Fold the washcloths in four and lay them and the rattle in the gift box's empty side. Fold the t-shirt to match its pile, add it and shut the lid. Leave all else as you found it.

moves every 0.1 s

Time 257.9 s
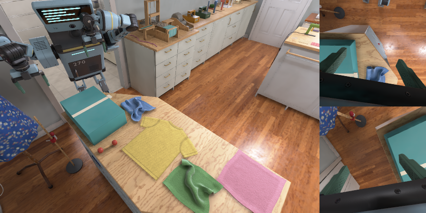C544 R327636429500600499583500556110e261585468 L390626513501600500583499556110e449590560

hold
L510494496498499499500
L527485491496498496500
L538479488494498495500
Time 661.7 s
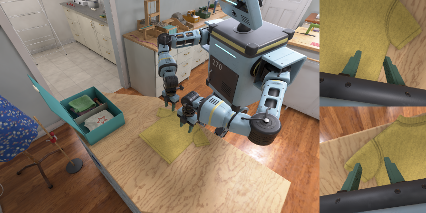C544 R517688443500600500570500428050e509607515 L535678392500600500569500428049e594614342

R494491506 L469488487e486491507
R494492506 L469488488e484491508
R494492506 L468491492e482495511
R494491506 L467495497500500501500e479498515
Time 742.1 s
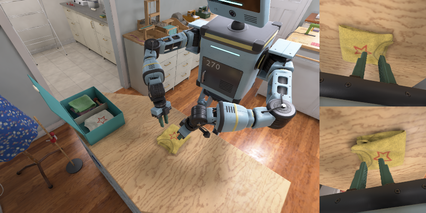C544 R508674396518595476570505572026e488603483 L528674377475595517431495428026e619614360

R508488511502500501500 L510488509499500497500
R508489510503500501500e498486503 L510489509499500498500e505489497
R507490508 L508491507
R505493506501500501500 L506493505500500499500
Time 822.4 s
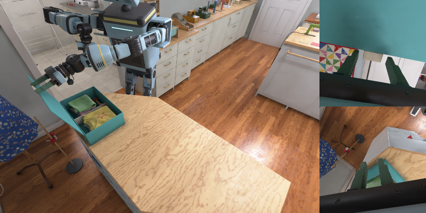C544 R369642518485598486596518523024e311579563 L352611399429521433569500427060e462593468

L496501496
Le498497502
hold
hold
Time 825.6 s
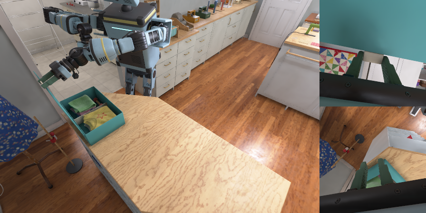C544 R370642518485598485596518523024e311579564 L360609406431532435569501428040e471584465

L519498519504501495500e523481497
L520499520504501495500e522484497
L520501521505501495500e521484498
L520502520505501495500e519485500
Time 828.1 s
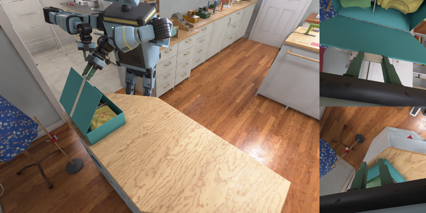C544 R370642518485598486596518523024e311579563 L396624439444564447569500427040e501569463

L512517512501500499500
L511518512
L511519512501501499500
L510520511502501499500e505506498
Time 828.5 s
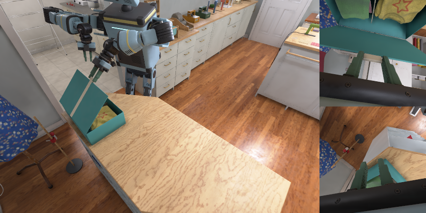C544 R370642518485598485596518523024e311579563 L402632445445565448568500427040e505572462

L510521510502500498500
L509521509
L509521508501500499500
L509522508
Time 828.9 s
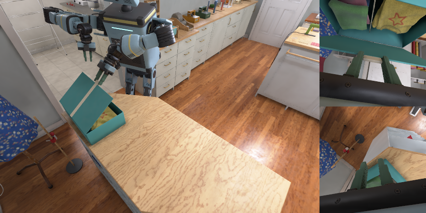C544 R370642518485598485596518523024e311579563 L406640449446567449568500427040e507576461

L508522508501500499500
L507522507502500499500e501510498
L506522506e500510498
L506522505501500499500
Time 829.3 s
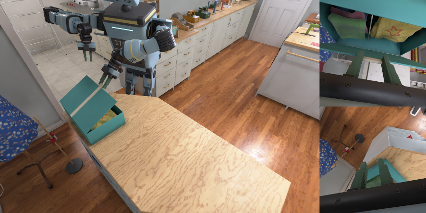C544 R370642518485598485596518523024e311579564 L409650452447569450569500427040e507581460

L506524505
L505522504501500499500
L504523504
L504524503501501499500e497514498
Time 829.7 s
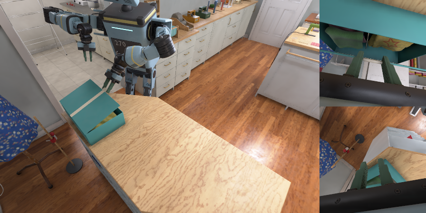C544 R370642518485598485596518523024e311579564 L412660454448570451569500427040e507588458

L503524503501501499500e497513498
L502524503501500499500e496515498
L502523502501500499500e496515499
L501520501501501499500e497512499
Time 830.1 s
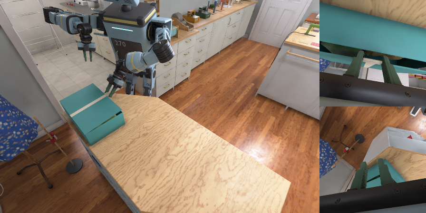C544 R370642518485598485596518523024e311579563 L413670455449571452569500427040e505595458

L501514501501501499500
L500508501
L500503501
hold
hold
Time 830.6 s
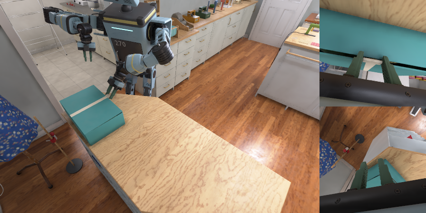C544 R370642518485598485596518523024e311579563 L413673455450572452569499427040e505597457

L500501500
L500502500
L500503500
L500503500
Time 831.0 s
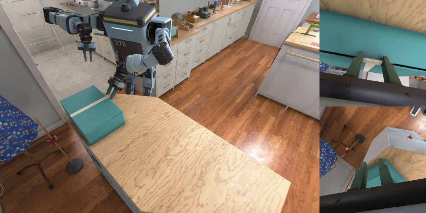C544 R370642518485598485596518523024e311579563 L413674455450572452569500427040e505598457

L500503500
L500502500
hold
L499501500
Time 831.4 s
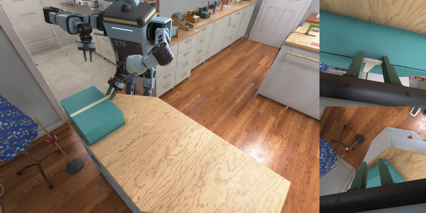C544 R370642518485598485596518523024e311579563 L413675455450572452569500427040e505598457

hold
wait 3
R500500500500500500540 L500500500500500500540
R500500500500500500540 L500500500500500500540
R500500500500500500540 L500500500500500500540
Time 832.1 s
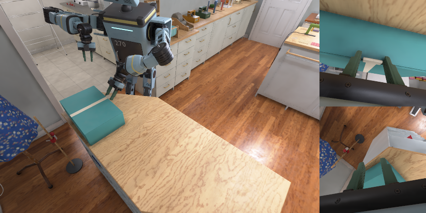C544 R370642518485598486596518523041e311579563 L413675455450572452569500427055e505599457

R500500500500500500540 L500501500500500500540
R500500500500500500540 L500501500500500500530
R500500500500500500530
hold
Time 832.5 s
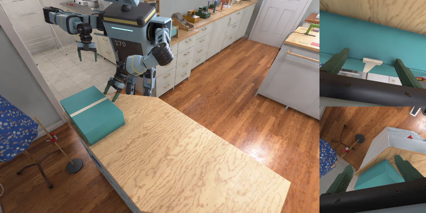C544 R370642518485598485596518523099e311579563 L413675455450572452569500427100e505599457

hold
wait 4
L502497501
L504493504
L508488507501500500500
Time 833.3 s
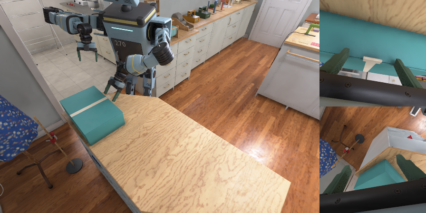C544 R370642518485598485596518523100e311579563 L414674456450572452569500427100e505598457

L513482509e513485502
L516479507501500499500e516480503
L518479504502500498500e519479504
L519480501503500497500e521479506
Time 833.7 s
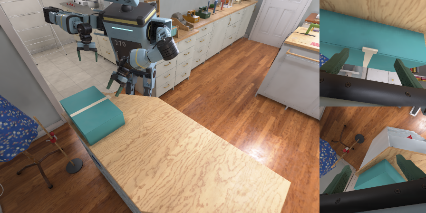C544 R370642518485598485596518523100e311579563 L421665459451574454568500427100e513590459

L519479500503500497500e522479507
L519478500502500498500e522479508
L519480500503500498500
L516481500502500498500
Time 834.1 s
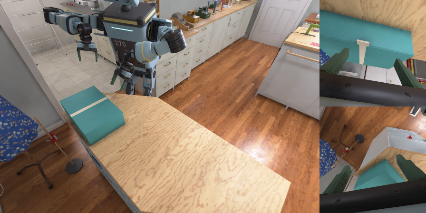C544 R370642518485598486596518523100e311579563 L429656458454577457568500427100e523581462

L512485500502500498500
L508491500
hold
hold
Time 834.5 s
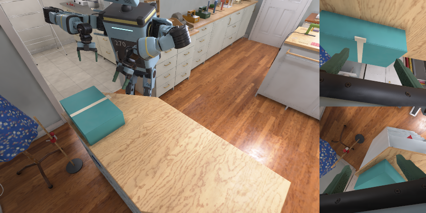C544 R370642518485598485596518523100e311579563 L433651458455579458568500427100e527578464

hold
L500500500
hold
hold
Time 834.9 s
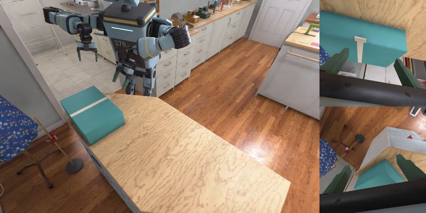C544 R370642518485598485596518523100e311579563 L433652458455579458568500427100e527578464

hold
hold
hold
hold
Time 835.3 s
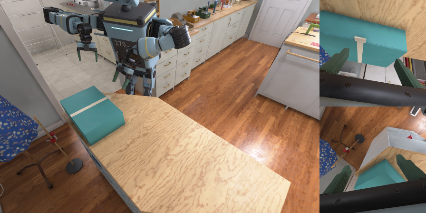C544 R370642518485598485596518523100e311579563 L433652458455579458568500427100e527578464

done
